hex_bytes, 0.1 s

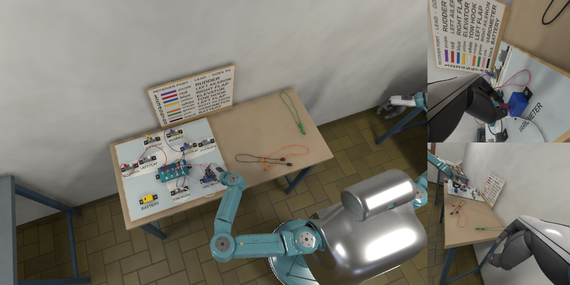R 785 1114 672, -28 95 -14, -85 -18 50, 14, tips 15 26 124, 16 67 125, 6 43 74. L -55 1294 428, -55 83 -11, 37 13 -92, 2, tips 14 -35 124, 16 -59 126, 6 -45 63. Base. Camera 1356, -2 90 43, 100 2 0

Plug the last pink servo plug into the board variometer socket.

800800800800800800D9A80080080080080080080080080080D80B80C7547FF7CAFFF8008008008017FF7F4800800800800800800
